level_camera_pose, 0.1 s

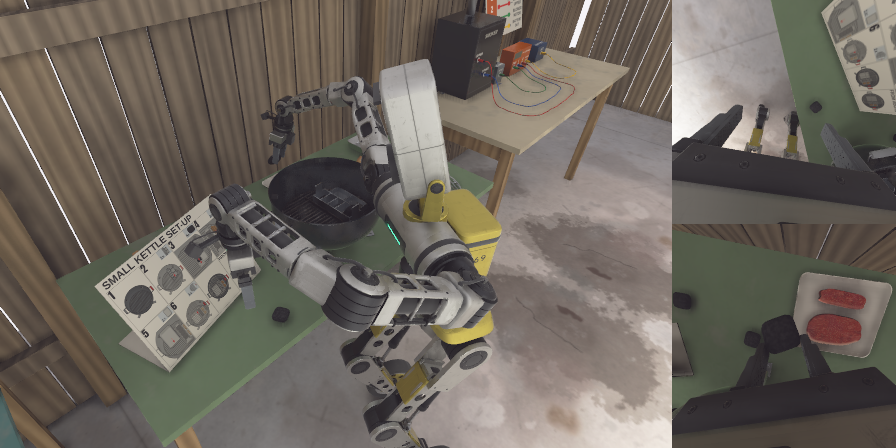R -214 833 1380, -21 98 3, 34 5 94, 45. L -193 681 619, 0 100 0, -29 0 96, 110. Base. Camera 1773, 0 64 77, 100 0 0
R446708595479598503534505594045 L452670405500600500471500596110 B500500500

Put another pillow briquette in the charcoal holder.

R446708595479598503535504594035 B474501441
